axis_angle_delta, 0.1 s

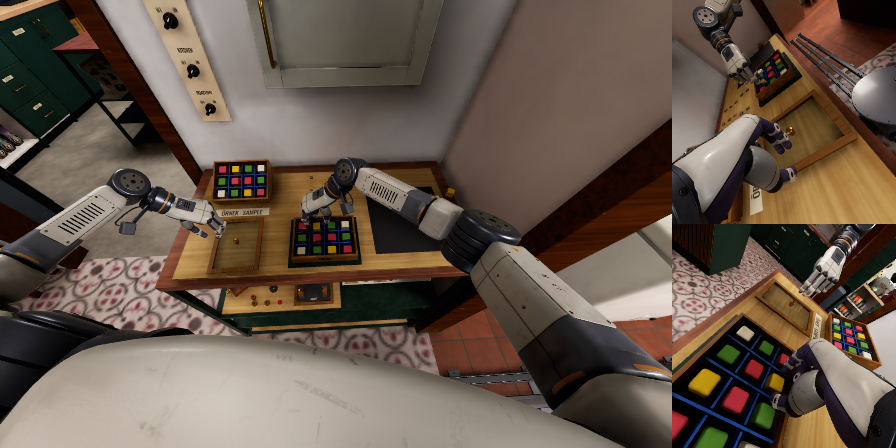R 525 159 56, 0 0 -100, -24 97 0, 19, tips 14 23 125, 15 70 126, 6 44 70, -10 41 62, -22 39 56. L 412 459 71, 0 0 -100, -32 95 0, 25, tips 14 -27 124, 24 -67 125, 7 -67 126, -10 -40 66, -21 -39 60. Base. Camera 121 14 643, 57 11 -81, 20 -98 0

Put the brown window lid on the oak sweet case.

right position: 0.2 -0.4 2.3; rotation: 0.00 0.00 -1.00 0.5; gripper: 1.7; thumb: 0.0 0.1 0.0; index: 0.0 -0.1 0.0; middle: 0.0 -0.1 0.3; ring: 0.0 0.0 0.1; little: 0.1 0.0 0.2
left position: 0.2 -1.2 1.3; gripper: 2.6; thumb: 0.0 0.0 0.0; index: 0.0 -0.1 0.0; middle: 0.0 0.0 0.0; ring: 0.0 0.0 -0.1; little: 0.0 0.0 0.0
